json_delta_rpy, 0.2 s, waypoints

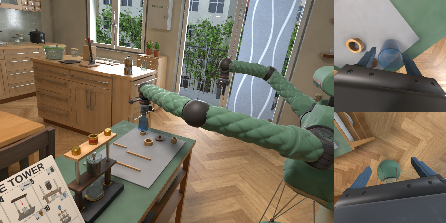R 658 -187 260, 0 0 -100, 0 -100 0, 110. L 987 237 98, 0 0 -100, 61 -79 0, 76. Base. Camera 244 1307 660, 45 -82 -35, -86 -51 10

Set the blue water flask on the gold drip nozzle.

{"right": {"position": {"x": 0.3, "y": 0.0, "z": 0.0}}, "left": {"position": {"x": -0.6, "y": -0.4, "z": -6.9}}, "base": {"forward": -0.1, "left": 0.0, "turn_left": 0.0}}
